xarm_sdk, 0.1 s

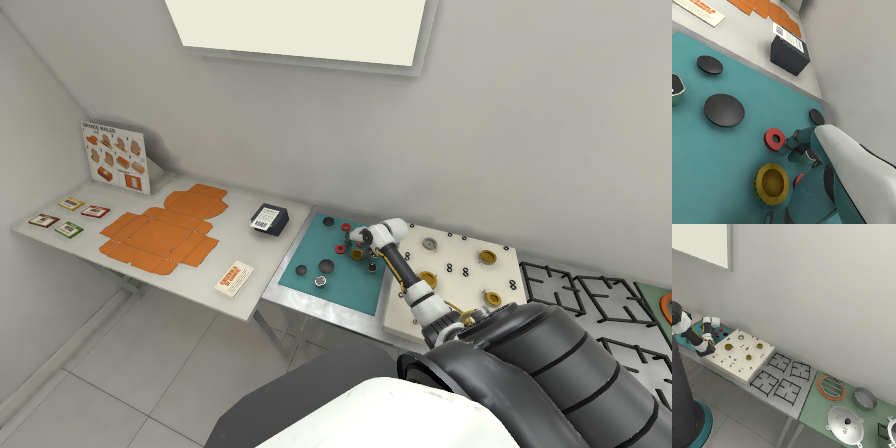R 464 -324 42, 1 0 -100, 92 38 0, 67, tips 15 6 125, 24 88 125, 6 88 126, -10 40 66, -21 39 59. Base. Head -26 49. Camera 61 -39 760, 59 -28 -75, -44 -90 0
arm.set_servo_cartesian([464.2, -323.8, 42.2, 179.8, 0.2, 112.6])
arm.set_gripper_position(592)
arm.move_thumb(15.1, 6.1, 124.5)
arm.move_index(24.0, 87.9, 125.5)
arm.move_middle(5.9, 88.1, 125.6)
arm.move_ring(-9.8, 39.9, 66.2)
arm.move_little(-21.5, 39.1, 59.4)
base.move(0.0, 0.0, 0.0)
head.move(-25.8, 48.8)

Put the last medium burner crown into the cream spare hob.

arm.set_servo_cartesian([464.5, -323.7, 30.1, 179.8, 0.3, 112.6])
arm.set_gripper_position(590)
arm.move_thumb(15.3, 5.4, 124.5)
arm.move_index(23.9, 88.2, 125.5)
arm.move_middle(5.8, 88.0, 125.6)
arm.move_ring(-9.8, 39.8, 66.1)
arm.move_little(-20.7, 39.1, 59.7)
base.move(0.0, 0.3, 0.0)
